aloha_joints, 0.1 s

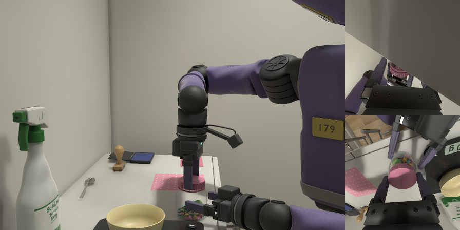R joints 58 88 -64 136 81 -83 104, 245 -258 87, 0 0 -100, 82 57 0, 60. L joints 29 6 -75 87 101 -12 103, 242 -225 46, 10 -99 -8, 99 10 0, 68. Torso joints 327. Camera 795 326 352, -64 -76 -15, -76 65 0
[0.514, 0.098, -1.308, 1.522, 1.758, -0.202, 1.791, 1.00, 1.015, 1.533, -1.109, 2.370, 1.406, -1.453, 1.810, 0.88, 0.327]

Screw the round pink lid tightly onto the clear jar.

[0.533, 0.245, -1.341, 1.682, 1.725, -0.165, 1.879, 1.00, 1.004, 1.521, -1.120, 2.363, 1.395, -1.442, 1.815, 0.74, 0.326]
